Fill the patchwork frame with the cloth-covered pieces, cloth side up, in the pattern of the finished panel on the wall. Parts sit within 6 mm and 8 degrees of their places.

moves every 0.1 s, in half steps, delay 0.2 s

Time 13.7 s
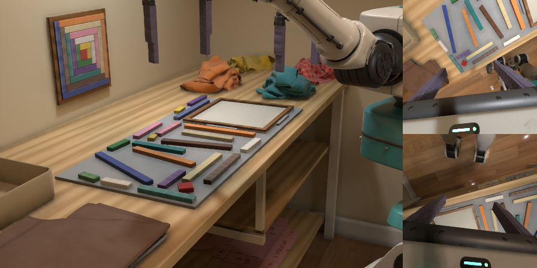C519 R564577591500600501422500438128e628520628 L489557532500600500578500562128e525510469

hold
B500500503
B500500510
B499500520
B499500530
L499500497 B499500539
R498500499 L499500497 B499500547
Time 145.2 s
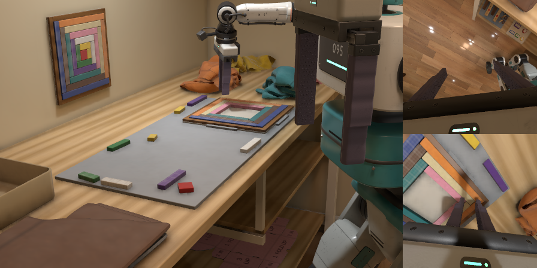C519 R517615676496599515475485596030e595549657 L537557397500600500481500598128e609510400

R467502524494464499500
R468502523496464498500
R468502523497464497500
R465504524495464496500
R465504524495464496500
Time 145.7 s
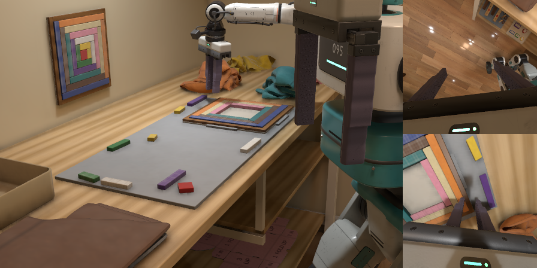C519 R508615682495600507443491582030e585551658 L537557397500600500481500598128e609510400

R467506524495462496500
R467506524497462497500
R466506522497466497500
R472508518500472496500
R481508513500478496500
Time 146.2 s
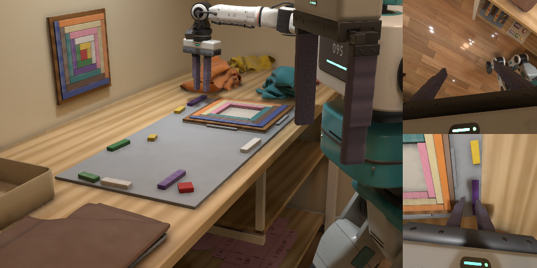C519 R498616689498600501418498557030e570554657 L537557397500600500481500598128e609510400

R490504508501488498500
hold
hold
R502500501500500500500
hold
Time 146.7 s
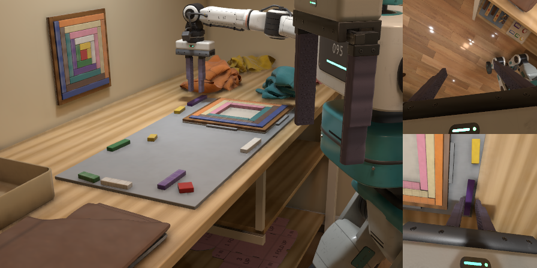C519 R495618691500600500411500546030e560556655 L537557397500600500481500598128e609510400

R500500500
R500504500
R501522498
R503540497
R503538497500498500500
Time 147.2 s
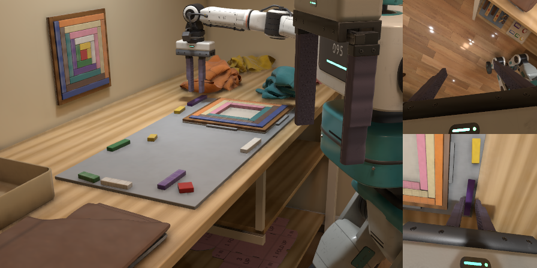C519 R495619691500600500411500546030e560556655 L537557397500600500481500598128e609510400

R501524498
R500512500
hold
hold
R500500500499500502484
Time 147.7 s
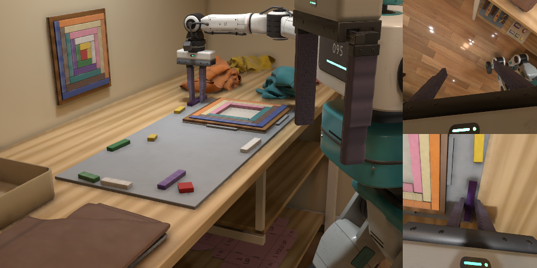C519 R495626691500600500411500545030e561557655 L537557397500600500481500598128e609510400

hold
hold
hold
hold
hold
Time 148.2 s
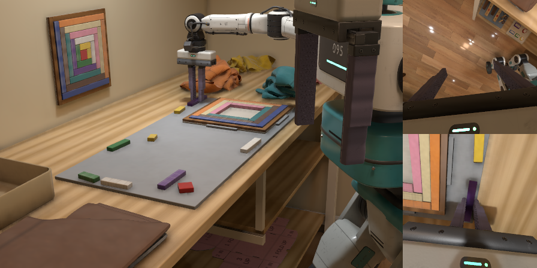C519 R495626691499600500411500545020e562557656 L537557397500600500481500598128e609510400

R498500499501500498491
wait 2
R500500500
hold
R500496500
R500480500
R503464497
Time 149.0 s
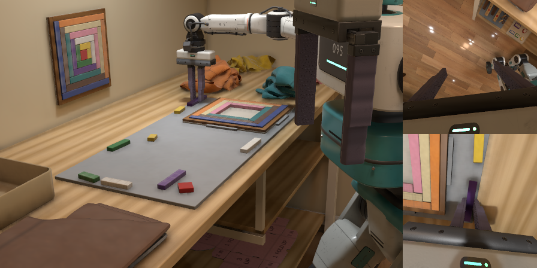C519 R495626690500600500411500545020e561557655 L537557397500600500481500598128e609510400

R517462482
R535466463
R553472443
R567480427e596482511
R573490417e599486504
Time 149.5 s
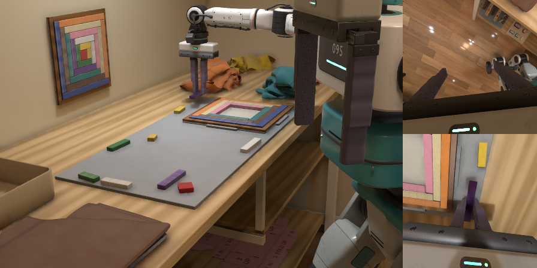C519 R499618686500600501411500545020e568554657 L537557397500600500481500598128e609510400

R574496415e589490499
R574500415
R574504415
R576508416
R572510421
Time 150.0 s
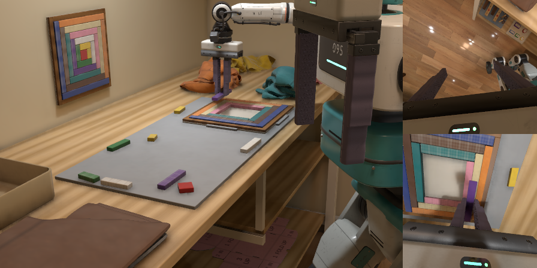C519 R518615665499600501411499545020e593550658 L537557397500600500481500598128e609510399

R560512433
R543512449e539500487
R523508473e520508494
Re507504499
hold
